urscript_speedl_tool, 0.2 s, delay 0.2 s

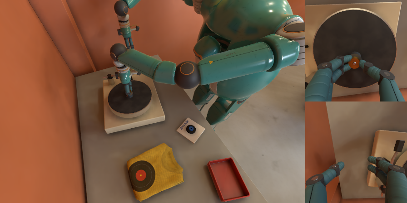R -178 524 867, 0 100 1, 37 1 -93, 56, tips 0 -37 146, 12 36 147, -12 36 147. L -156 575 539, -1 100 0, 15 0 -99, 15, tips 0 14 145, 12 -17 146, -12 -18 146. Base. Camera 1447, -4 78 63, 100 5 0

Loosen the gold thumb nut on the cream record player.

speedl(in_tool([0.000, 0.000, 0.000, 0.00, 0.00, 0.00]), a=5) # right
rq_move(141) # right
set_thumb([0.000, 0.000, 0.000]) # right
set_index([0.000, 0.000, 0.000]) # right
set_middle([0.000, 0.000, 0.000]) # right
speedl(in_tool([0.001, -0.001, 0.005, 0.00, 0.01, -0.12]), a=5) # left
rq_move(254) # left
set_thumb([0.000, 0.000, -0.002]) # left
set_index([0.000, 0.007, -0.002]) # left
set_middle([0.000, 0.005, -0.003]) # left
set_base([0.000, 0.000, 0.00])
